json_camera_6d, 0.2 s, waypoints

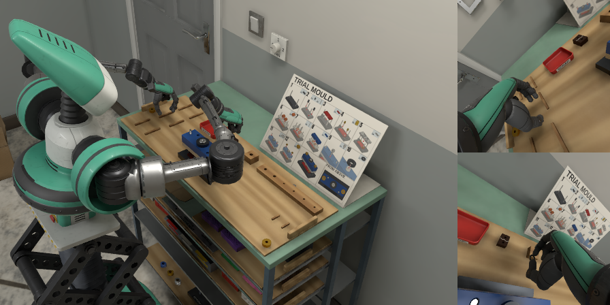R 3 -61 1734, 1 79 62, 91 -26 33, 3, tips 18 34 106, 18 59 108, 6 45 64, -10 42 58, -22 41 52. L -243 -164 1908, -1 79 61, -85 32 -43, 37, tips 15 -21 124, 24 -73 125, 6 -73 125, -10 -40 66, -21 -39 59. Base. Camera 1121, 0 -79 -61
{"right": {"position": [0.003, -0.061, 1.734], "rotation": [-0.424, -0.556, 0.715, 0.906, -0.264, 0.331], "gripper": 0.003, "thumb": [0.018, 0.034, 0.106], "index": [0.018, 0.059, 0.108], "middle": [0.006, 0.045, 0.064], "ring": [-0.010, 0.042, 0.058], "little": [-0.022, 0.041, 0.052]}, "left": {"position": [-0.243, -0.164, 1.908], "rotation": [0.534, 0.518, -0.668, -0.845, 0.320, -0.428], "gripper": 0.037, "thumb": [0.015, -0.021, 0.124], "index": [0.024, -0.073, 0.125], "middle": [0.006, -0.073, 0.125], "ring": [-0.010, -0.040, 0.066], "little": [-0.021, -0.039, 0.059]}, "base": [0.000, 0.000, 0.000]}

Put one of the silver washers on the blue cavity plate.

{"right": {"position": [-0.054, -0.072, 1.736], "rotation": [-0.375, -0.563, 0.737, 0.927, -0.234, 0.293], "gripper": 0.000, "thumb": [0.017, 0.037, 0.105], "index": [0.019, 0.054, 0.106], "middle": [0.006, 0.045, 0.064], "ring": [-0.011, 0.042, 0.058], "little": [-0.021, 0.041, 0.053]}, "left": {"position": [-0.274, -0.181, 1.954], "rotation": [0.537, 0.524, -0.661, -0.844, 0.331, -0.422], "gripper": 0.037, "thumb": [0.015, -0.021, 0.125], "index": [0.023, -0.072, 0.125], "middle": [0.006, -0.072, 0.125], "ring": [-0.010, -0.041, 0.067], "little": [-0.021, -0.039, 0.058]}, "base": [0.000, 0.000, 0.000]}
